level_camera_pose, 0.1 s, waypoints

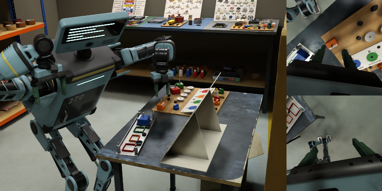R -383 498 1268, 0 100 0, -68 0 -74, 110. L 73 681 1716, -1 100 0, 94 1 34, 52. Base. Camera 776, -1 37 93, 100 4 0
R404624567500600500432500426110 L518670679499600500594501534052 B500500500

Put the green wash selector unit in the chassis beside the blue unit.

R404625567500600500432500426110 L531670708499600500594501467052
